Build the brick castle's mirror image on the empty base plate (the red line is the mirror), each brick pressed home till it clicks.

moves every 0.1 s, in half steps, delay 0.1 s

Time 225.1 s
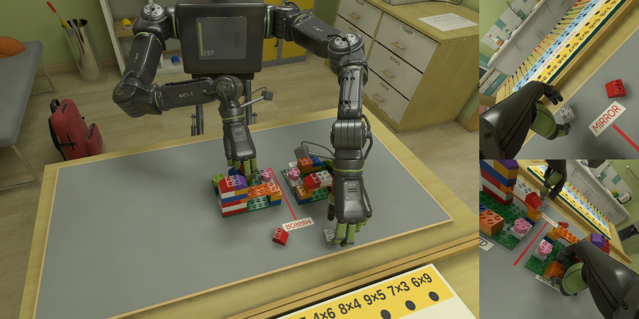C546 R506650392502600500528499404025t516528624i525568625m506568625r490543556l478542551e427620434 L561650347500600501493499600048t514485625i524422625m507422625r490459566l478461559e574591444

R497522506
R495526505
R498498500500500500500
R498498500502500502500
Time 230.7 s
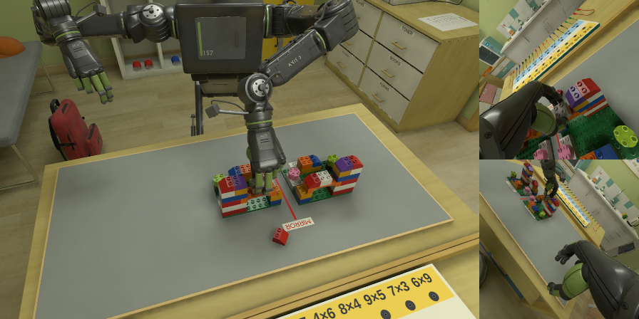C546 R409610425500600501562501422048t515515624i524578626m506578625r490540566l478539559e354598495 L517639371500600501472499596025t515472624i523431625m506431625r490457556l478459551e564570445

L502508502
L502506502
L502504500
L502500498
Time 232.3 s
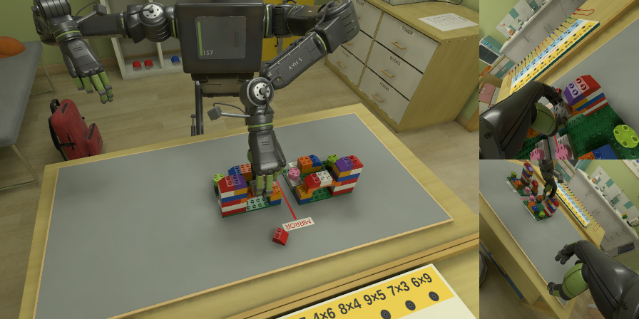C546 R409610425500600501562501422048t515515624i524578626m506578625r490540566l478539559e354598495 L517641372499600500472500596025t515471624i523431625m506431625r490457556l478459551e565571445

L501522506
L501526508
L503530508t505463483m499519492
L502500500502500500500
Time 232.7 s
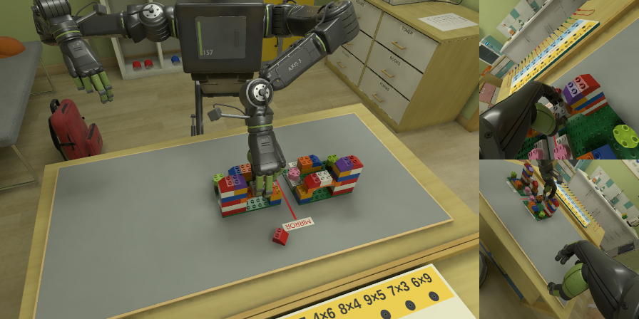C546 R409610425500600501562500422048t515515624i524578626m506578625r490540566l478539559e354598495 L517642372499600499471501596025t514471623i523431625m506431625r490457556l478459551e565572445

hold
hold
hold
hold
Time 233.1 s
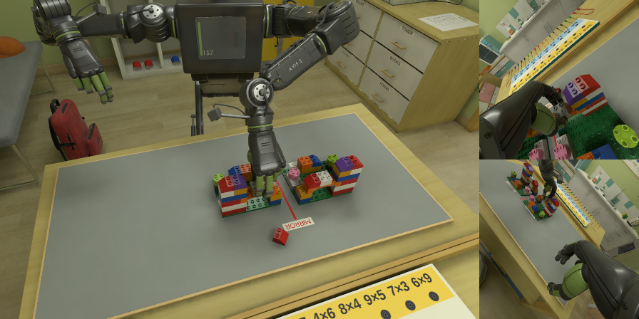C546 R409610425500600501562501422048t515515624i524578626m506578625r490540566l478539559e354598495 L517642372498600500471500596025t515471623i523431625m506431625r490457556l478459551e565572445

hold
L502498502
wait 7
Lt504468487i498518495m500517494
L502498502t501486496i499508498m500507498
Lt500501500i500499500m500499500
Lt500503500i500497500m499497500
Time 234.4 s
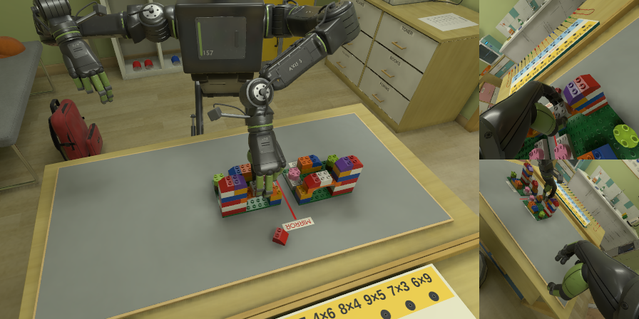C546 R409610425500600501562501422048t515515624i524578626m506578625r490540566l478539559e354598495 L517642372499600500471500596026t515471624i523430625m507430625r490457556l478459551e565572445

Lt500503500i500497500
hold
Lt500506500i500496500m500496500r500500501l500500501
Lt500507500i500499500m501497500r500500503l500501504
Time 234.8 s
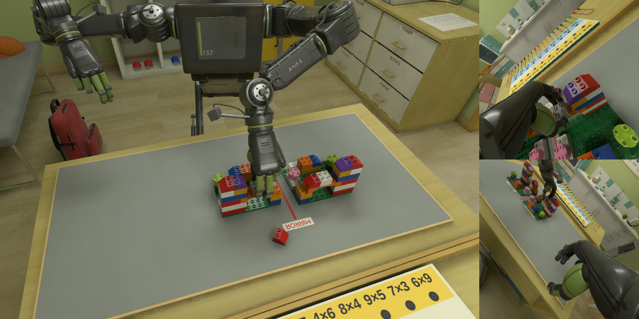C546 R409610425500600501562501422048t515515624i524578626m506578625r490540566l478539559e354598495 L517642372499600500471500596032t514475624i523427625m506427625r490457556l478459551e565572445

L502496500m501499500r500501503l500501503
L502488500r500502507l501502505
L502480502t501504501i501496500m500497500l501500503
L502472502500500500500r500500504l500500503
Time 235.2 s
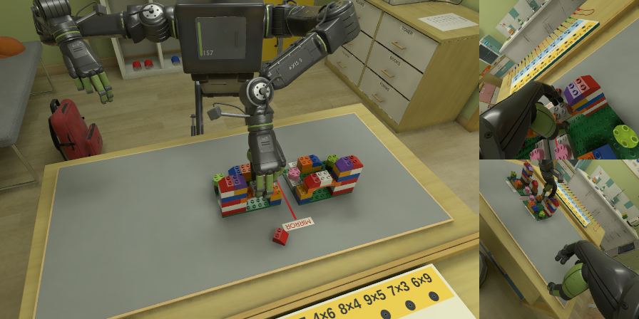C546 R409610425500600501562501422048t515515624i524578626m506578625r490540566l478539559e354598495 L517641372499600500471500596040t514481624i523426625m507425625r490459560l478460555e565571445

L502468502r500500502l500500502
L507466493500508498500t500501500i500499500r500500502
L515466480500516498500
L523474463500530500500l501500501
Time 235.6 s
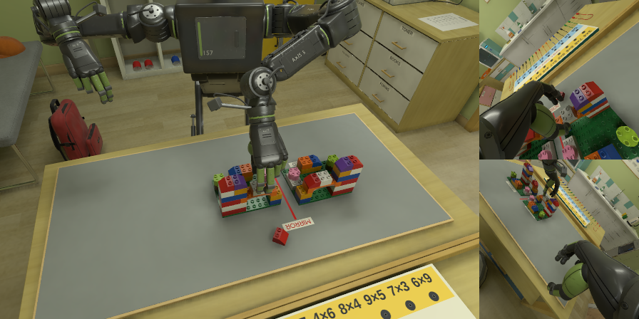C546 R409610425500600501562501422048t515515624i524578626m506578625r490540566l478539559e354598495 L518634370499600500476500597048t515484625i524422625m506422625r490459565l478460558e565569446

L531482448500544498500
L539494437500550498500
L539504433498554498500l500501501
L536520438498550498500
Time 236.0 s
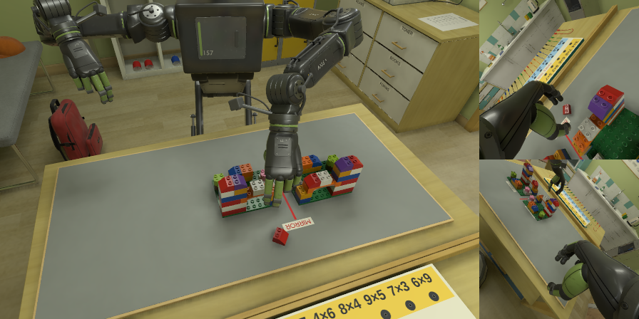C546 R409610425500600501562501422048t515515624i524578626m506578625r490540566l478539559e354598495 L524631358499600501509499600048t515485624i524422625m506422625r490459566l479460559e569575445

L531536448500544498500
L523550465498532498500
L515556482498518498500
L509552493
